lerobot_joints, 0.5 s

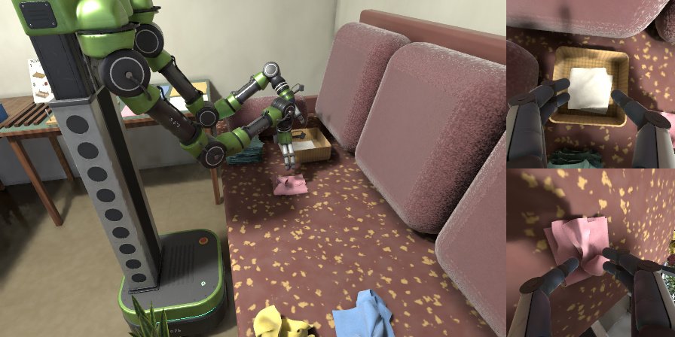R joints -28 27 79 4 -99 122, 576 -25 777, 3 -55 -84, -8 -84 54, 34, tips 0 -26 145, 12 25 146, -12 25 146. L joints 7 22 100 43 -95 87, 679 209 882, 50 0 -87, 1 -100 0, 60, tips 0 39 145, 12 -38 146, -12 -38 146. Torso joints 519. Base. Camera 322 -1043 1454, 9 83 -55, 99 -14 -5
{"right_j1.pos": -28.2, "right_j2.pos": 27.4, "right_j3.pos": 78.9, "right_j4.pos": 4.0, "right_j5.pos": -98.9, "right_j6.pos": 121.8, "right_grip.pos": 27, "right_thumb_x.pos": 0.0, "right_thumb_y.pos": -26.4, "right_thumb_z.pos": 145.2, "right_index_x.pos": 11.5, "right_index_y.pos": 24.9, "right_index_z.pos": 146.4, "right_middle_x.pos": -11.5, "right_middle_y.pos": 24.9, "right_middle_z.pos": 146.4, "left_j1.pos": 6.7, "left_j2.pos": 22.4, "left_j3.pos": 99.7, "left_j4.pos": 43.1, "left_j5.pos": -95.1, "left_j6.pos": 87.5, "left_grip.pos": 47, "left_thumb_x.pos": 0.0, "left_thumb_y.pos": 39.1, "left_thumb_z.pos": 145.4, "left_index_x.pos": 11.5, "left_index_y.pos": -37.7, "left_index_z.pos": 146.2, "left_middle_x.pos": -11.5, "left_middle_y.pos": -37.9, "left_middle_z.pos": 146.5, "t1.pos": 518.6, "forward.pos": 0.0, "left.pos": 0.0, "turn_left.pos": 0.0}

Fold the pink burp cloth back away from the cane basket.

{"right_j1.pos": -21.6, "right_j2.pos": 21.3, "right_j3.pos": 96.5, "right_j4.pos": 17.3, "right_j5.pos": -99.0, "right_j6.pos": 119.9, "right_grip.pos": 27, "right_thumb_x.pos": 0.0, "right_thumb_y.pos": -26.1, "right_thumb_z.pos": 145.0, "right_index_x.pos": 11.5, "right_index_y.pos": 24.8, "right_index_z.pos": 146.4, "right_middle_x.pos": -11.5, "right_middle_y.pos": 25.0, "right_middle_z.pos": 146.4, "left_j1.pos": 6.7, "left_j2.pos": 22.4, "left_j3.pos": 99.7, "left_j4.pos": 43.1, "left_j5.pos": -95.1, "left_j6.pos": 87.5, "left_grip.pos": 48, "left_thumb_x.pos": 0.0, "left_thumb_y.pos": 39.4, "left_thumb_z.pos": 145.4, "left_index_x.pos": 11.5, "left_index_y.pos": -38.1, "left_index_z.pos": 146.3, "left_middle_x.pos": -11.5, "left_middle_y.pos": -38.3, "left_middle_z.pos": 146.5, "t1.pos": 518.6, "forward.pos": 0.1, "left.pos": 0.0, "turn_left.pos": 0.0}
